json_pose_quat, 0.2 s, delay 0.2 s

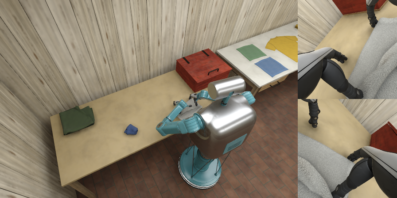R 437 -101 826, -8 0 -100, 100 0 -8, 96, tips 15 -13 123, 21 106 124, 4 107 125. L 438 82 825, -5 1 -100, -98 17 5, 96, tips 16 7 122, 21 -106 124, 4 -106 125. Base. Camera -389 737 2299, 57 -24 -78, -44 -90 -4
{"right": {"position": [0.437, -0.101, 0.826], "rotation": [0.026, -0.707, -0.706, 0.029], "gripper": 0.096, "thumb": [0.015, -0.013, 0.123], "index": [0.021, 0.106, 0.124], "middle": [0.004, 0.107, 0.125]}, "left": {"position": [0.438, 0.082, 0.825], "rotation": [0.014, 0.643, -0.766, -0.021], "gripper": 0.096, "thumb": [0.016, 0.007, 0.122], "index": [0.021, -0.106, 0.124], "middle": [0.004, -0.106, 0.125]}, "base": [0.000, 0.000, 0.000]}

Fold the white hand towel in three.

{"right": {"position": [0.430, -0.103, 0.833], "rotation": [-0.024, -0.710, -0.703, -0.024], "gripper": 0.086, "thumb": [0.015, -0.003, 0.124], "index": [0.021, 0.092, 0.125], "middle": [0.004, 0.097, 0.125]}, "left": {"position": [0.438, 0.083, 0.840], "rotation": [0.013, 0.642, -0.766, -0.020], "gripper": 0.082, "thumb": [0.015, -0.005, 0.125], "index": [0.021, -0.100, 0.125], "middle": [0.004, -0.101, 0.125]}}
